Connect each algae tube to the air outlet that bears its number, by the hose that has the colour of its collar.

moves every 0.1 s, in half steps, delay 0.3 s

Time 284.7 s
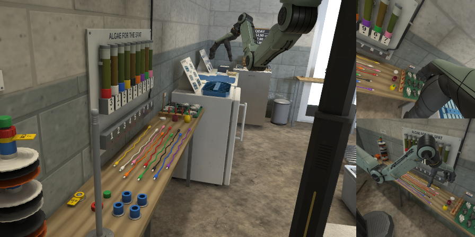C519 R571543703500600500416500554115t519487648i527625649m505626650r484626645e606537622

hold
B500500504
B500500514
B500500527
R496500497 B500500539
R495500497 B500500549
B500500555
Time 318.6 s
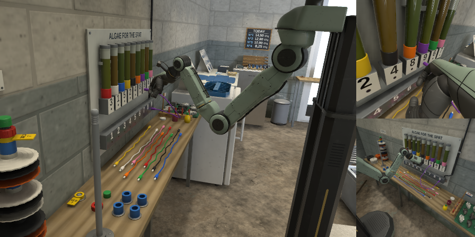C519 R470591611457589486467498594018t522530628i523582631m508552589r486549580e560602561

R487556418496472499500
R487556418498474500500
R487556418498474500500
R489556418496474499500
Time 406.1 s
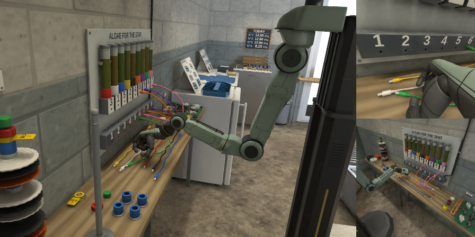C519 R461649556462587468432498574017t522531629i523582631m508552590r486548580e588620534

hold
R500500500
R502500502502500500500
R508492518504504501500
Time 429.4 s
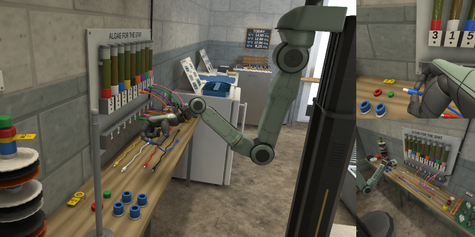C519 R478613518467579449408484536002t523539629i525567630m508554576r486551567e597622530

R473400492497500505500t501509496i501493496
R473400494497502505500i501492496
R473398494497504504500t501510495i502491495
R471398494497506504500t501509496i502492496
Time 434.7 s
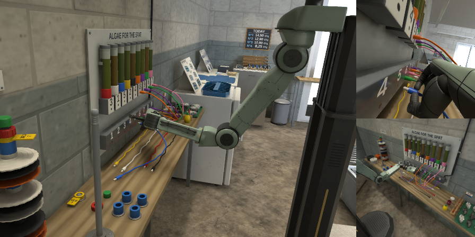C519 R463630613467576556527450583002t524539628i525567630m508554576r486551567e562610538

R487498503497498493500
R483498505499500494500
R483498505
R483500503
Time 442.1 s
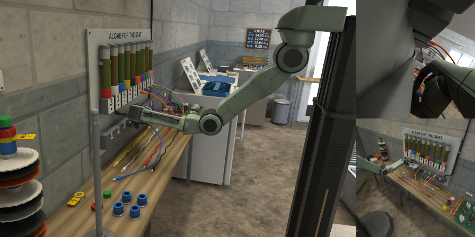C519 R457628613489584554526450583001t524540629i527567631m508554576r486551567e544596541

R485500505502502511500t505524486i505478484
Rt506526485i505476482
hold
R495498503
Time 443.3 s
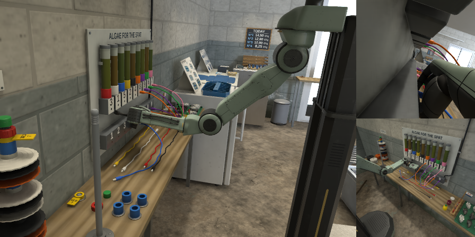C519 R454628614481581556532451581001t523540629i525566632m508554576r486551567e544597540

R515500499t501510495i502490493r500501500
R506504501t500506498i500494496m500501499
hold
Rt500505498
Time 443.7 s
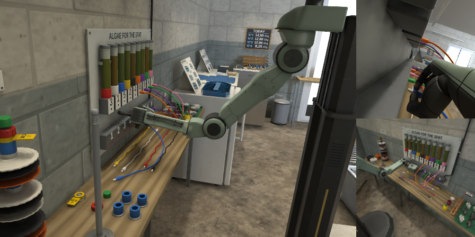C519 R459628613481580557532450581001t525540629i525566631m508554576r486551567e549601539

Rm500500501
hold
hold
hold
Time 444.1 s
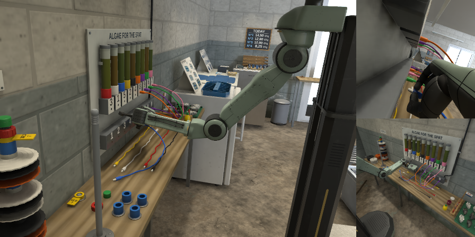C519 R460628613481580557532450581002t525540629i525567631m508555575r486552567e549601539

hold
hold
R498500500500496500500
R498500500500490500500
R500500502500488498500
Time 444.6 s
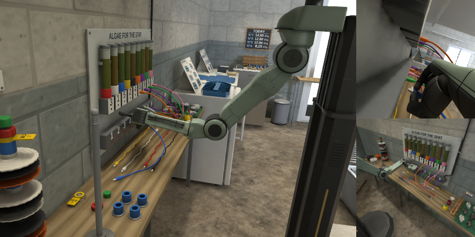C519 R460628613481580557532450581002t525540629i525567631m508555576r486552567e549601539

R500502502500490498500
R498502502500490500500
R498502502498488498500
R498502502500488498500
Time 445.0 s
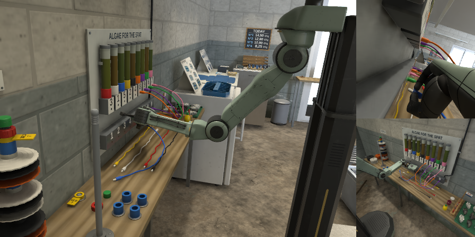C519 R459628613479580556527450582002t525540629i525567631m508555576r486552567e552603539

R498500502500488500500
R491500502500490500500
R485500503500492500500
R485500505
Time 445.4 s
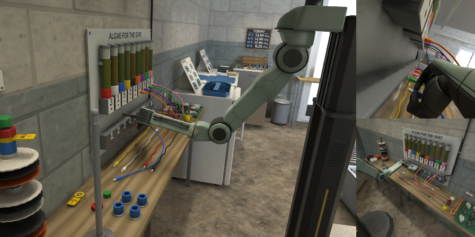C519 R458628613475581554519450584002t525540629i525567631m508555576r486552567e555605539

R487500505
R491500502
Rt500506497
Rt500507497i501492496
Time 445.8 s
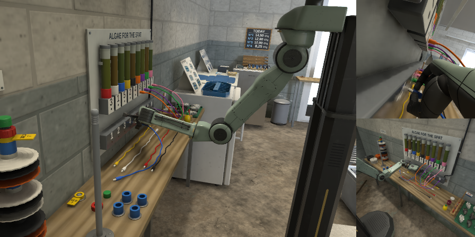C519 R455629614472581552514450585002t524540629i525567631m508555576r486552567e555605540

Rt500508497i502491495
Rt501509496i502490494
R494498499t501513494i503486492m500499501r500499501
R492496500t503522488i505479485r500499502
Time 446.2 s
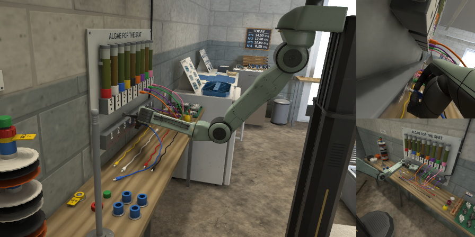C519 R455629614472581552514450585002t524540629i525567631m508555576r486552567e554605540

R487494501500502500500t503525485i506476482r500499501
R484496501501508504500t504526485i506475482
R482496500503512507500t504526485m500500499r500500499
R485496501501508504500
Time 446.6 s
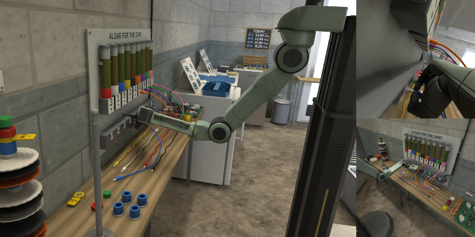C519 R455629614472581552515450586001t523540629i525567631m508554577r486551568e554604540

R487496501i506475481
hold
hold
hold
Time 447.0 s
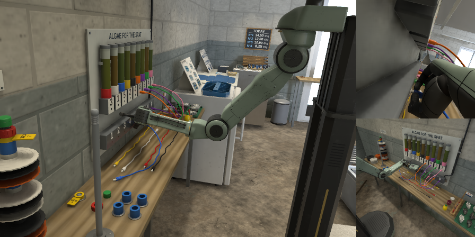C519 R454628614473580554521450584001t522540629i524567632m508554576r486551568e550602540

hold
R494498501t503517492i504484490
R498498500t501503499i501497499
R500498500t500499500i500501500
R502500498
R513502497500504502500t500499500i500501500
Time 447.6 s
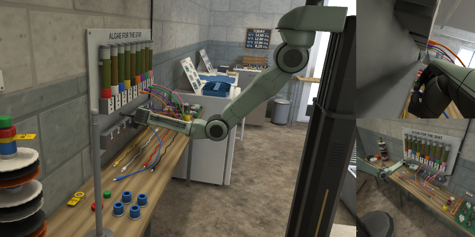C519 R454628614473580554521450584001t522540629i524567632m508554576r486551567e551602540

R524506495501508504500t500499500i500501500
R530506494501510504500t500496500i500504500
R528506494501510504500t500495499i499504499
R515504497t500497499
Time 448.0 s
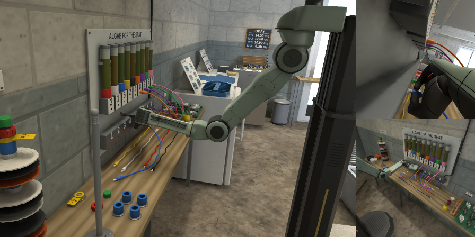C519 R456629614473579555524450583004t522538629i524569632m508554576r486551567e553603540

R504502499t500501500i500503499m500499506r500498505
R502500500500502500500t500504500i500501499m500498509r500497508
Rt500504500m500498509r500498509
Rt500503500m499500507r500500506
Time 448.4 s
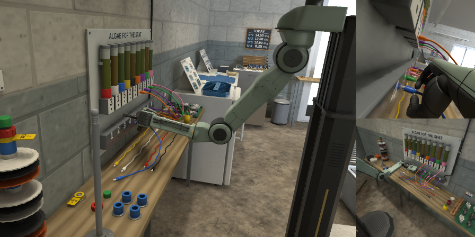C519 R460629613474578557529450582009t522534628i524573631m508553576r486551568e555605539

Rt500501500i500499500m499501505r500500504
Rt500503500i501495500
Rt500504500
Rt500504500i501495500r500500501
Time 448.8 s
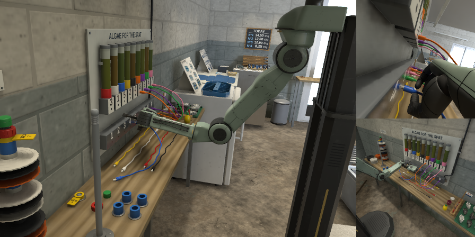C519 R460629613474578557529450582005t522539629i524573630m508552588r487549578e555605539

Rt500503500i500495500
Rt500498500i500495500
Ri500498500
Rt501510495i502492495m500500499r500500498
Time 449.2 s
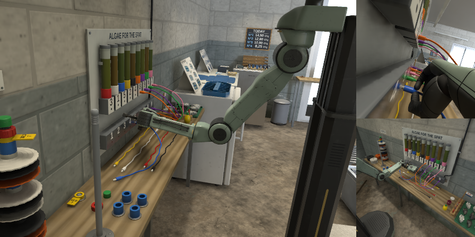C519 R460629613474578557529450582000t522542629i525567631m508552589r487548580e555605539

Rt502519491i503485491m501500496r500500496
Rt503519490i503484490
Rt502514493i502488493m500500496r500500496
Rt503516492i503486491m500500496r500500497
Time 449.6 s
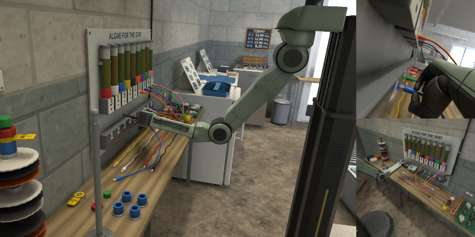C519 R461629613474578557529450582000t522543628i525565630m508552588r487548579e555605539

Rt503518490i503484489m500500496r500500497
Rt504521488i504481487m500500496r500501497
Rt505523486i505479485m500500496r500501497
R496498499t505525484i505477483m500500496r500501497
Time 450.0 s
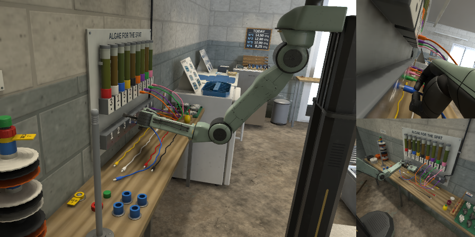C519 R461630613474578557529450582000t521544628i525565630m508552582r487548573e555605539

R488500498m500501497r500501497
R482500496500502502500m500501498
R477498495m500501499r500501498
R472498496502500502500
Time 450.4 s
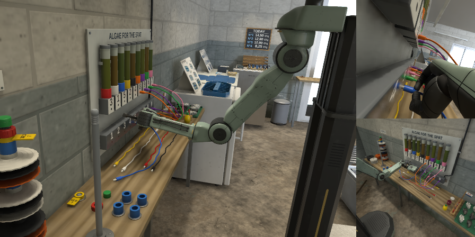C519 R461630613475578557530450582000t521545628i525565630m508553577r487550570e554605539

R467498493502500502500
R465498493
hold
hold
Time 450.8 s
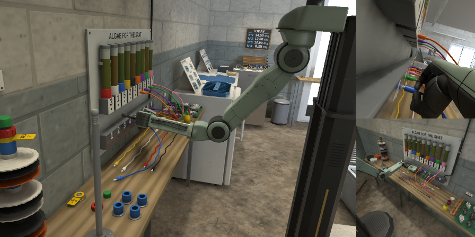C519 R460630613476578558532450581000t520546628i525566631m508554576r486551567e552603539

R470498496500498500500
hold
hold
hold
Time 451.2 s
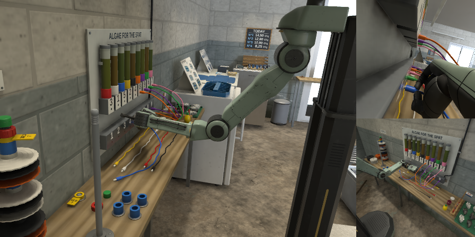C519 R459630613475578558533451580000t518547627i525567631m508554576r486551567e551602539

R474500497
R472498498
hold
R474500497
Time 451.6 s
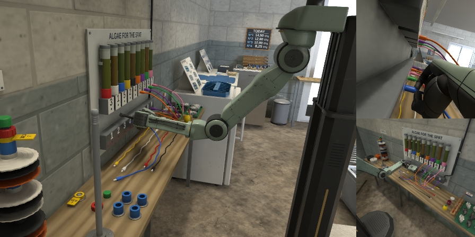C519 R458630613475578558534451580000t518548627i525567631m508554576r486551567e550601539

R486500497
R497500495
R503500496
R505500495
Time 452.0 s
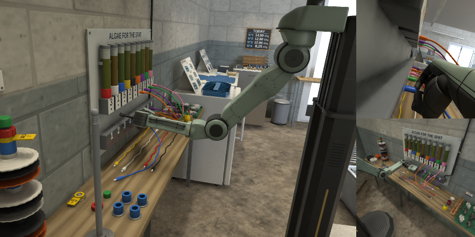C519 R458629613475578558534451580000t518548627i525567631m508554576r486551567e549601539

hold
hold
R501498496500500500500t507522487r500501500
R498498498500500502500t506514492i504484488m500500503r500500503
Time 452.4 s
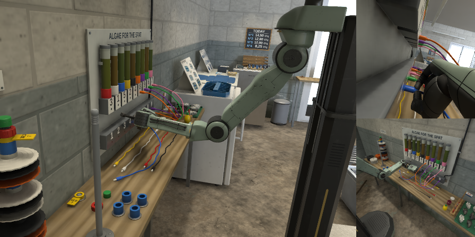C519 R458630613475578558533451581000t519547627i525566631m508554576r486551567e552603539

Rt504498500i500501496m500498508r500497507
R503496496t503485503i498514499m500500509r500499508
R515486487500492500500t503483503i498516500r500499507
R528476475500484500500t501485503m500501504r500499506
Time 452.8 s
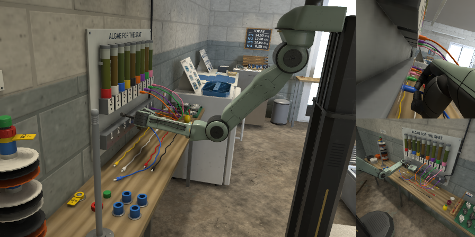C519 R458630613475578557533451581000t519546627i525567630m508553580r487550571e551602539

R532474466498480500500t500495499m500499504
R525480456496478501500i500501500
R513492437492474500500t500501499i500499500
R504504421486472499500t500501500
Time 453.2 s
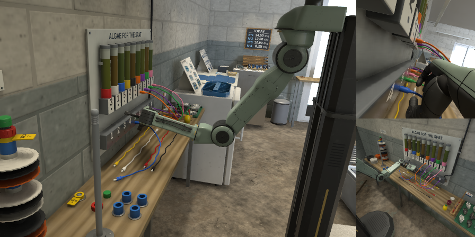C519 R462626609470578555527452583019t522529630i523583630m508553587r487548579e557607537

R498512412484470499500
R493516407484468499500
R491520406484468499500
R489522408484468499500
